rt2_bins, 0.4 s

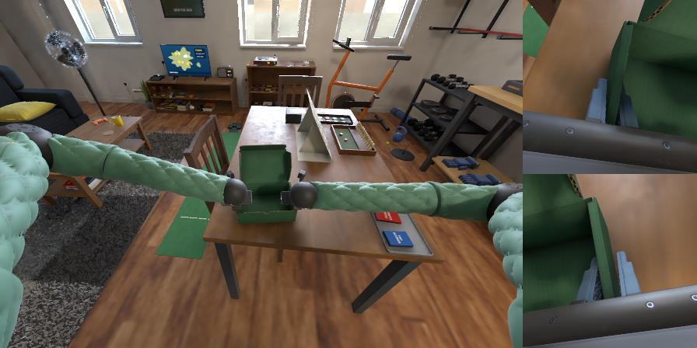R 693 -128 34, 62 3 -78, 5 -100 -1, 20. L 681 92 31, 55 3 -84, 6 -100 0, 10. Base. Head 0 40. Camera 147 -1 642, 76 0 -65, 0 -100 0

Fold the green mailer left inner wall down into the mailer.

0 128 128 128 128 128 128 209 127 128 120 134 112 127 235 128 128 128 128 128
